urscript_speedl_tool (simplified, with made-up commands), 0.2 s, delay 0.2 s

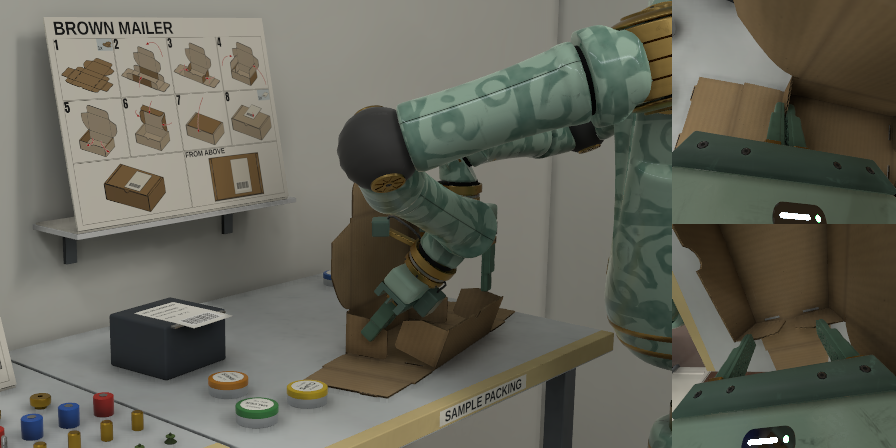R 191 401 1644, 0 100 -1, -88 0 48, 85. L 55 436 1481, -55 78 30, 48 0 88, 2. Base. Camera 1280, 0 19 98, 100 -1 0

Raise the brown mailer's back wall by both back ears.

right: speedl(in_tool([0.003, 0.012, 0.005, 0.02, 0.01, 0.04]), a=5)
right: rq_move(87)
left: speedl(in_tool([0.000, 0.000, 0.000, 0.00, 0.00, 0.00]), a=5)
left: rq_move(254)
set_base([0.000, 0.000, 0.00])
